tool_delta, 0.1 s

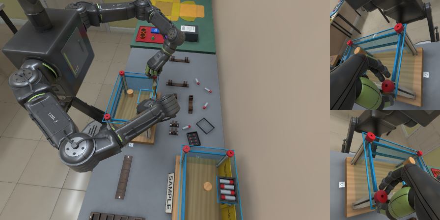R -65 678 396, 0 100 1, -76 -1 65, 23, tips 15 26 125, 24 65 126, 7 62 126, -10 41 66, -21 39 60. L -36 675 674, 0 100 0, 87 0 49, 33, tips 15 -23 124, 24 -71 126, 6 -71 125, -10 -40 66, -21 -39 60. Base. Camera 892, 2 83 55, 100 -3 0

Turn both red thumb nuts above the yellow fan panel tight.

R501499501500500546483t502516496i499492498m499495497r500500498l500500498 L500500500500500500501t501501500i500500500m499499500r500500500l500500500
